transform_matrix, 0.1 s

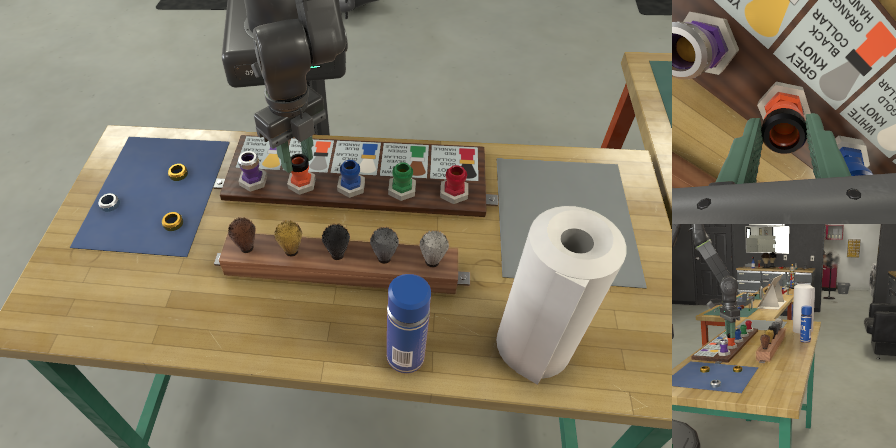R 461 21 851, 0 0 -100, -58 82 0, 34. Camera 1212 88 1566, -64 -1 -77, 6 100 -6
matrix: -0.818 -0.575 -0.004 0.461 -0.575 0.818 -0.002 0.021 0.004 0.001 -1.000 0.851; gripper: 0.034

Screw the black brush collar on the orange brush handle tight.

matrix: -0.822 -0.569 0.000 0.462 -0.569 0.822 -0.002 0.021 0.001 -0.001 -1.000 0.851; gripper: 0.049
